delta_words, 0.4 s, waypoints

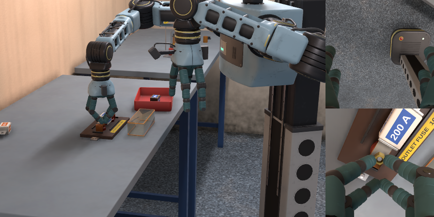R -195 560 1674, 1 100 0, 95 -1 32, 8, tips 18 -12 130, 19 12 130, -19 6 128, -19 -6 128. L 58 360 1235, 0 100 0, -24 0 97, 112, tips 19 66 131, 19 -66 131, -19 -66 131, -19 66 131. Base. Camera 1466, 0 30 95, 100 0 0

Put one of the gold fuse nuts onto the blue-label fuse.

R left 20 down 1 away 5 tipaway 1 cw 65 close 8t500510496i500485494m500492496r500509496 L right 0 tipaway 0 B500500500
